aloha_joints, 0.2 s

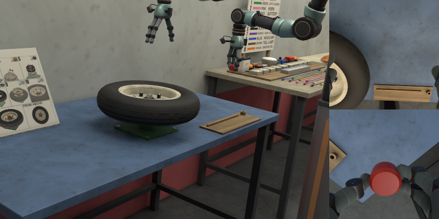R joints 10 5 89 5 -98 40, 472 -271 197, 0 0 -100, 77 -64 0, 32, tips 0 -25 145, 12 24 146, -12 25 146. L joints 49 -15 46 -10 -96 101, 638 90 314, 0 0 -100, 0 -100 0, 126, tips 0 75 145, 12 -74 147, -12 -74 147. Torso joints 939. Base. Camera -520 1547 528, 58 -77 -27, -78 -62 9
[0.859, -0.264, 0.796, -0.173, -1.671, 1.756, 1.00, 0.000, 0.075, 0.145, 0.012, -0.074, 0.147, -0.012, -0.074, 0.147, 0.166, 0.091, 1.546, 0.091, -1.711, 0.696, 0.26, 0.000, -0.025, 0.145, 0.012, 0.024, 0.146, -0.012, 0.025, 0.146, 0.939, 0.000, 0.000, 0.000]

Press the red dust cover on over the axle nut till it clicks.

[0.857, -0.260, 0.800, -0.169, -1.672, 1.753, 1.00, 0.000, 0.075, 0.145, 0.012, -0.074, 0.147, -0.012, -0.074, 0.147, 0.167, 0.084, 1.547, 0.083, -1.713, 0.695, 0.14, 0.000, -0.005, 0.138, 0.012, 0.008, 0.141, -0.012, 0.007, 0.141, 0.939, 0.000, 0.004, 0.012]
